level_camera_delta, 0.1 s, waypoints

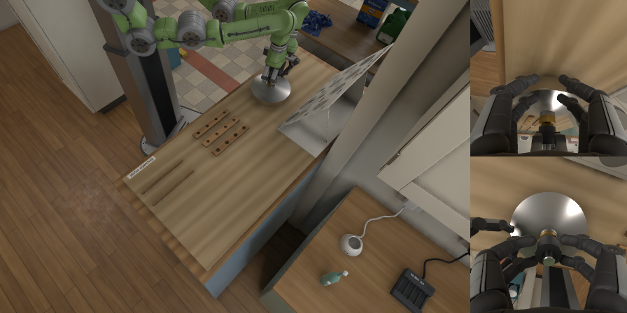R 169 860 858, 0 100 0, -46 -1 -89, 32, tips 18 -24 130, 18 24 131, -18 24 131, -18 -24 130. L 208 904 945, -18 90 -40, 91 0 -40, 30, tips 18 23 146, 18 -23 147, -18 -23 147, -18 23 147. Base. Camera 1835, 2 87 49, 100 -2 0

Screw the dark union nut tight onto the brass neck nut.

R501500501500428500501t500500500i500500500m500500500r500500501 L499504500502500499499t500500500i500500500m500496501r500500500 B500500500
